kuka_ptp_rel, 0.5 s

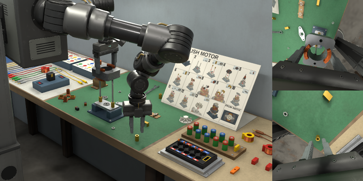R joints 78 48 -124 122 -55 -28 -83, 342 -321 934, 0 0 -100, 87 -50 0, 30. L joints 102 -10 -108 107 -67 5 -55, 380 -47 1107, 0 0 -100, -99 -15 0, 84. Torso joints 928. Base. Camera -479 -1361 1678, 57 72 -40, 79 -61 1

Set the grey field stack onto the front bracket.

R: PTP_REL {A1 0.13, A2 0.05, A3 0.00, A4 0.16, A5 -0.11, A6 0.03, A7 0.12}
L: PTP_REL {A1 -0.52, A2 -0.20, A3 -0.70, A4 -0.27, A5 0.43, A6 -0.58, A7 -0.15}
L: GRIP(75.2)
SET_torso({t1 -1.0})
